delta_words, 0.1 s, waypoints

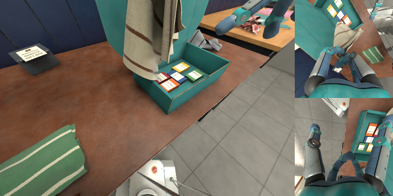R 192 54 144, 1 100 1, 4 -1 100, 92, tips 0 -76 122, 96 0 109, 0 30 123, 16 0 92. L 26 -93 229, 3 98 20, 66 13 -74, 65, tips 0 -19 94, 8 0 120, 0 -97 107, -6 0 119. Base. Head 0 52. Camera 287, 0 79 61, 100 0 0

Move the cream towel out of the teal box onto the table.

R right 1 tipaway 0 open 1t500499500i501500499m500499500r500500500 L down 1 close 1t500500501i493500497m500500500r508500495 B500498519 E499500
